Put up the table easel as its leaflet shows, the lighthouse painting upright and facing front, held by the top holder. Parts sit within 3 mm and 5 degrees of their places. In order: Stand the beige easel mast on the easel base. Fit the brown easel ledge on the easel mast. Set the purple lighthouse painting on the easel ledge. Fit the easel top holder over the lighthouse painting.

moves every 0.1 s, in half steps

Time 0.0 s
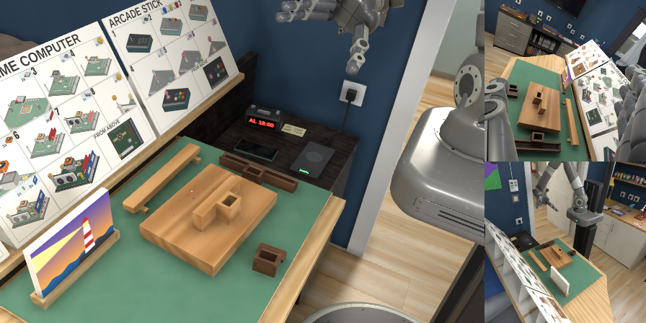C538 R547583465435514425428457554152t500408676i530590678m500590678r470590678e609494460

Rt500501500i500499500m500499500r500499500
R496502500501500497500t500509500i500491500m500491500r500491500
R490506498502500495500t500512500i500488500m500488500r500488500
R479512497503500488500t500511499i500489499m500489499r500489499
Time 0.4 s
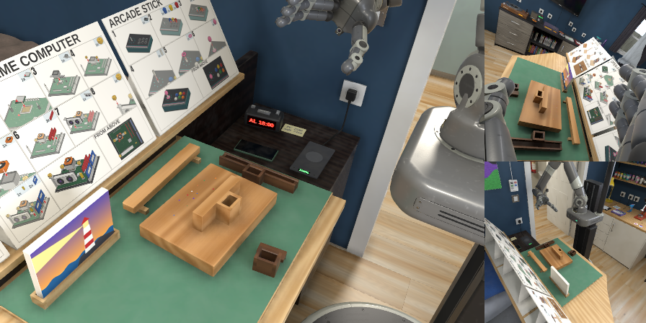C538 R546584465436517425426458553139t500417677i530580679m500580679r470580679e608493460

R467518495504502480500t500508499i500490499m500490499r500490499
R455526494507502477500t500507500i500489500m500489500r500489500
R448532493509500472500t500507500i500488500m500488500r500488500
R446536492510500469500t500507500i500488500m500488500r500488500
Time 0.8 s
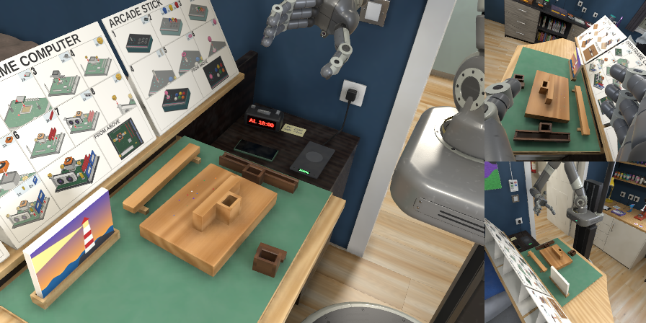C538 R536591464441533426419471551118t500426676i530567678m500567678r470567678e602492456

R444538493510500469500t500507500i500488500m500488500r500488500
R446540492513500470500t500508499i500488500m500488500r500488500
R446542492515500469500t500508499i500488500m500488500r500488500
R445542490515500469500t500509499i500488500m500488500r500488500
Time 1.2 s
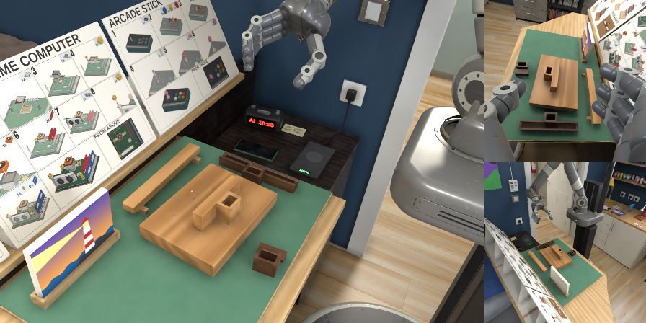C538 R523600462452552429414487549095t500434676i530552678m500552678r470552678e594493454

R446544492515498471500t500510500i500488500m500488500r500488500
R446544492516498473500t500511500i500488500m500488500r500488500
R446546492516498473500t500512500i500488500m500488500r500488500
R448546491518496472500t500511500i500490500m500490500r500490500
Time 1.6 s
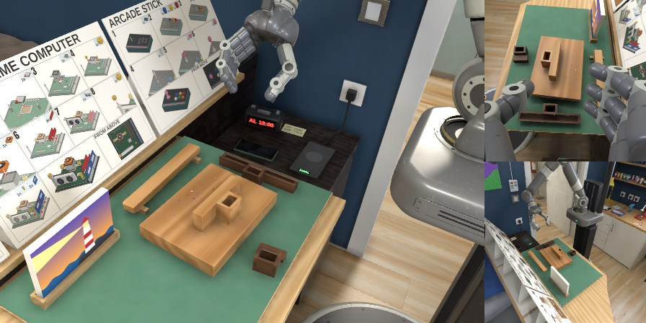C538 R512611460468568434411501546069t500446676i530538678m500538678r470538678e583495452

R449546490518494472500t500512500i500495500m500495500r500495500
R451544489519494474500t500512500i500497500m500497500r500497500
R452544491522494477500t500512500
R454544490523494478500t500501500
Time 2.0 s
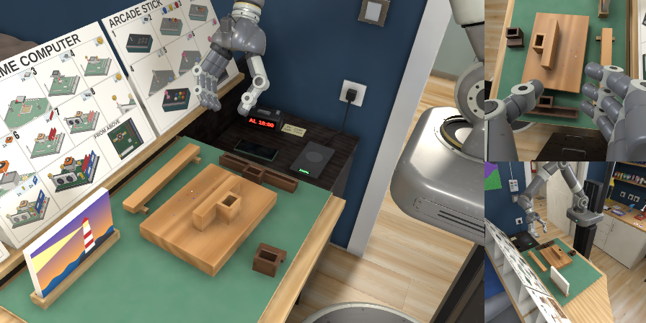C538 R501622458486582444410513542052t500459676i530534678m500534678r470534678e571500450

R454544490523494478500t500506499i500495499m500495499r500495499
R455542492525494478500t500504500i500499500m500499500r500499500
R456540491526494479500
R458538490527494483500t500501500i500501500m500501500r500501500
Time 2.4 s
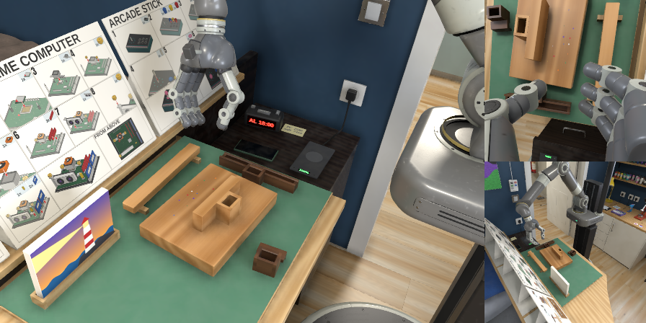C538 R491631456503592460411520541047t500462676i530533678m500533678r470533678e558506445

R461536491528494485500t500507498i500497499m500497499r500497499
R461534491529492487500t500502500i500501500m500501500r500501500
R461534491530494489500
R464532492533496490500
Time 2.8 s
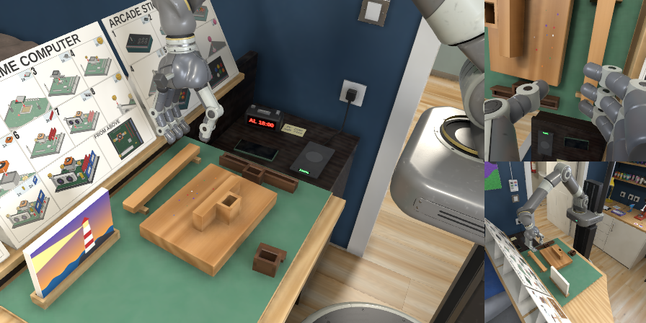C538 R483639455514597481411521541045t500464675i530533678m500533678r470533678e546513436

R465532492533496491500
R468530493532496494500
R472528495533496496500
R476526496533498500500
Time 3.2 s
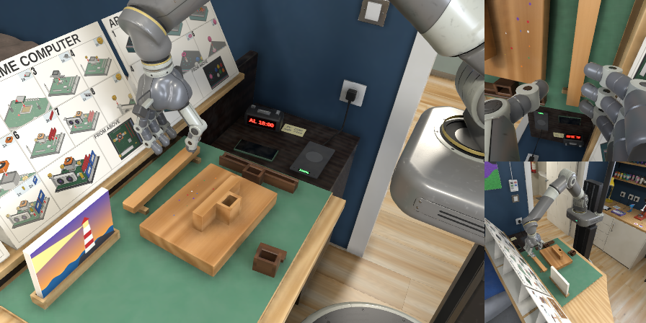C538 R475646454518598506411514544046t500464676i530533678m500533678r470533678e538519423

R480526494533500500500
R485522496531500501500
R490518498528500503500
R496510500521500503500
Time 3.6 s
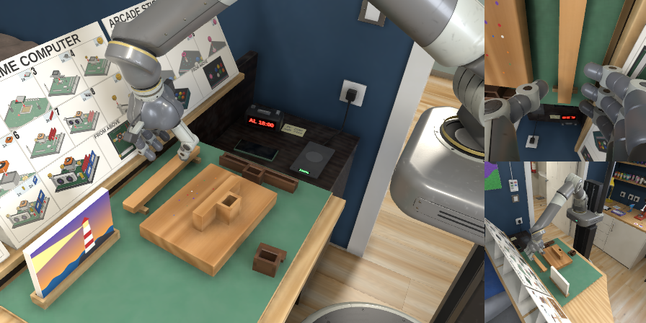C538 R472650454517595527411503546046t500464676i530533678m500533678r470533678e534524410

R498506501514500502500
R501504502
R502502499502500499500
hold
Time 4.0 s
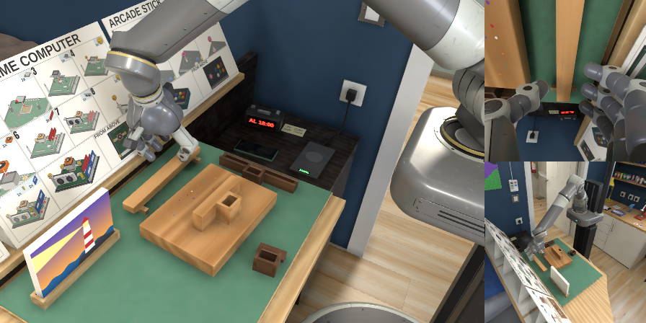C538 R472651454517593531411500546046t500464676i530533678m500533678r470533678e534525406

R500500500
hold
R501504502
R503510503500502500500
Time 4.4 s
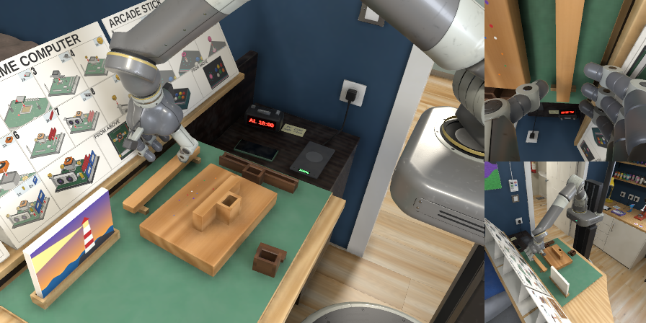C538 R472652454517593531411500546046t500464676i530533678m500533678r470533678e533525406

R505518506
R506528508
R504532509
R504534509
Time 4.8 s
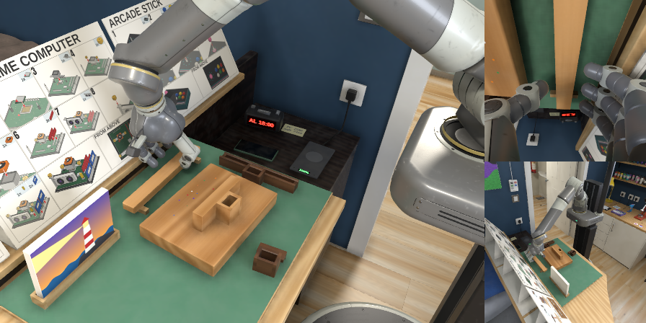C538 R473658456517593531412500547046t500464676i530533678m500533678r470533678e531528407

R503530507
R504524505
R503516503501500502500t500509500i500491500m500491500r500491500
R501508502t500511500i500488500m500488500r500488500
